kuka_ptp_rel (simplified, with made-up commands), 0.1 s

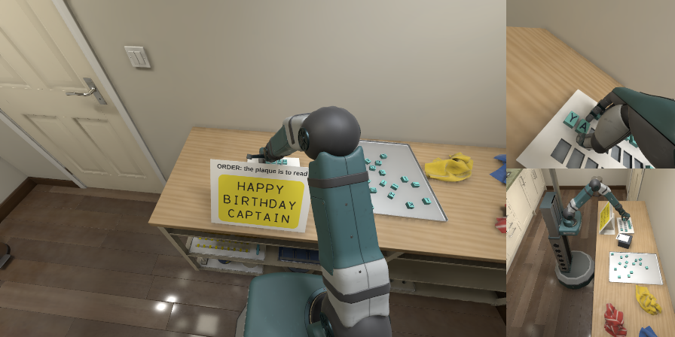R joints -19 42 103 2 20, 615 220 36, -9 18 -98, 99 6 -8, 15, tips 15 26 124, 16 67 125, 7 45 63. Torso joints 620. Base. Camera 16 182 747, 63 7 -77, 12 -99 0

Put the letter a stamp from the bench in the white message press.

PTP_REL {A1 0.00, A2 -0.39, A3 0.07, A4 0.32, A5 0.00}
GRIP(15.4)
